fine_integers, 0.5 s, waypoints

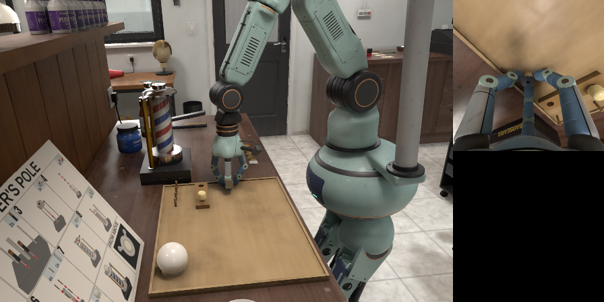R 375 96 26, 0 0 -100, 92 39 1, 22, tips 0 -19 147, 16 10 147, -16 10 147. Base. Camera 454 982 494, -8 -92 -39, -99 10 -3
37543,9593,2558,17303,26212,87,2207,0,-1947,14684,1637,951,14703,-1599,972,14692,0,0,0

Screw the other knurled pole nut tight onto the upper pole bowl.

37546,9597,3955,17201,26305,144,392,0,-692,14038,-2,-39,13755,-5,21,13762,-5,6,0
